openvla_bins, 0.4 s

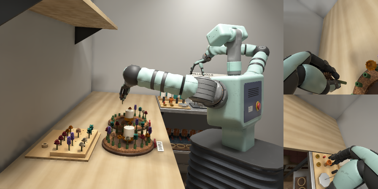R 394 -149 1627, -7 98 19, -72 -18 67, 81, tips 13 -10 103, 18 89 104, 3 90 105. L -117 27 1418, -25 96 15, 50 26 -82, 1, tips 13 -33 104, 20 -46 105, 5 -47 105. Base. Camera 454, 7 -98 -20

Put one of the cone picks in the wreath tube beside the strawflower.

128 128 129 128 128 128 255 128 128 128 128 128 128 128 128 128 138 138 152 128 131 129 1 128 128 128 128 129 128 128 128 128 128 128 128
